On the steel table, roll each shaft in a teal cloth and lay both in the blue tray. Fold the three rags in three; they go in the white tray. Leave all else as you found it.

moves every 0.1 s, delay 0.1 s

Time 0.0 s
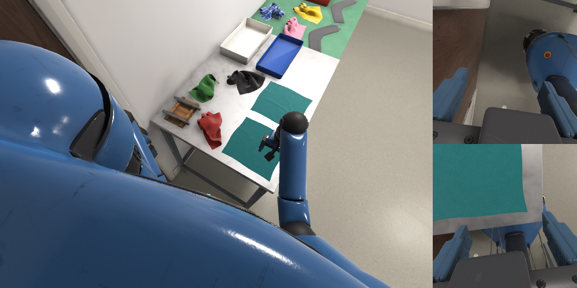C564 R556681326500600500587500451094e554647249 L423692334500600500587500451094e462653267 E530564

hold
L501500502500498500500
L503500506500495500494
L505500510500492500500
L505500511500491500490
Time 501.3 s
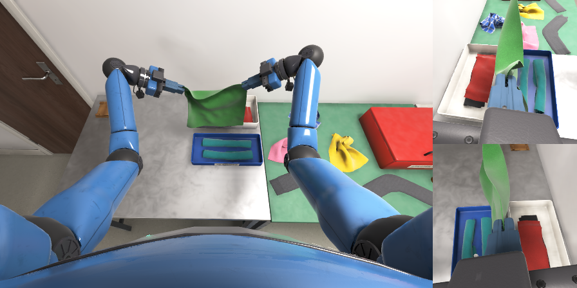C560 R524633387421560512499479598002e562629307 L467637387586549512502521402002e433630305 E500560

B500512500
B501520500
B501528500
B501535500
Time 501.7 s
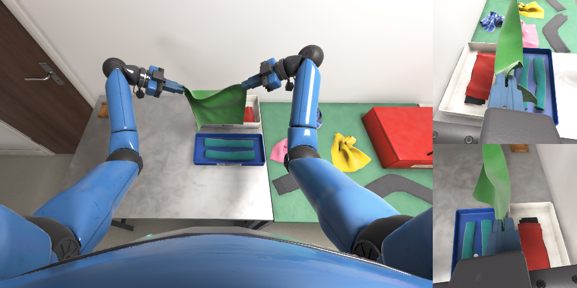C560 R524633387421560512499479598002e558629307 L467637387586550512502521402002e430630305 E500560

B501542500
B501548500
B501552499
B502555499
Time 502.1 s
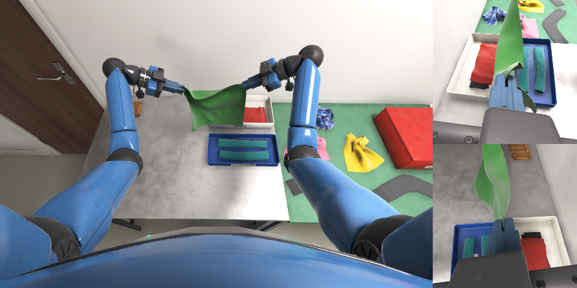C561 R524633387421560512499479598002e561629307 L467637387586549512502521402002e433630304 E500560

B502559500
B502561500
B502562500
B501561500
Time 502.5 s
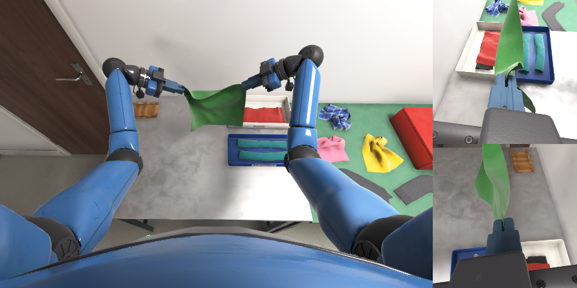C560 R524633387421560512499479598002e561629307 L467637387586549512502521402002e432630305 E500560

B501560499
B502558499
B502555500
B501550500
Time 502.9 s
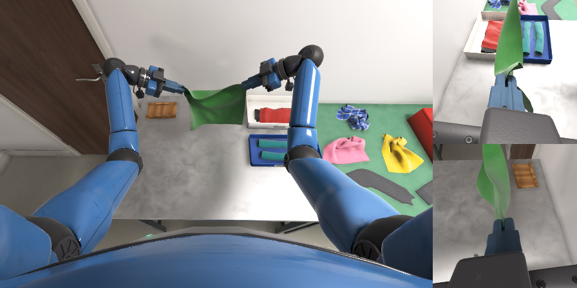C560 R524633387421561512499479598002e562629308 L467637387586549512502521402002e434630305 E500560

B501545500
B501539500
B501533500
B501525500
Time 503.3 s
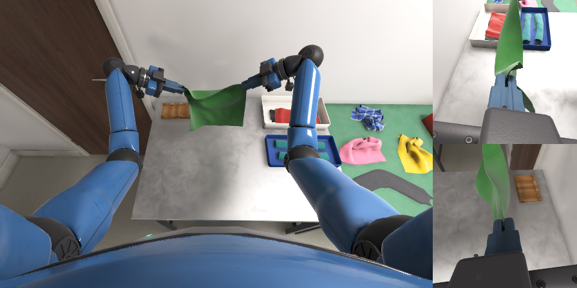C561 R525633387421561512499479598002e563629307 L468637387586549512502521402002e434630304 E500560

B501517500
B500509500
hold
hold
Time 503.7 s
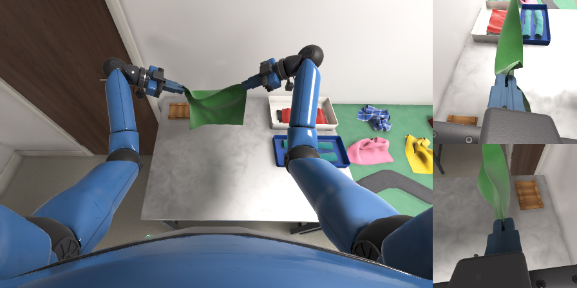C560 R525633387421561512499479598002e563629307 L468637387586549512502521402002e434630304 E500560

hold
hold
hold
hold
